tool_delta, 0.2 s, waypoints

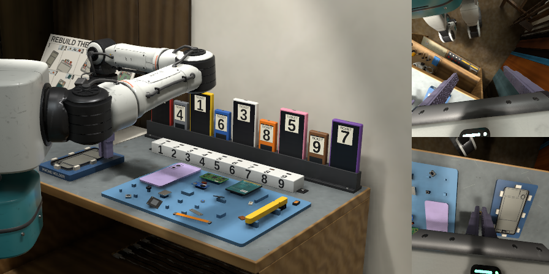R -247 574 1644, 0 100 -1, -78 1 62, 7. L -620 458 1490, 0 100 0, -100 0 -3, 128. Camera 639, 0 31 95, 100 -1 0

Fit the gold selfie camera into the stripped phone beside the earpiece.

R469547500499499500499 L500500500500500500500
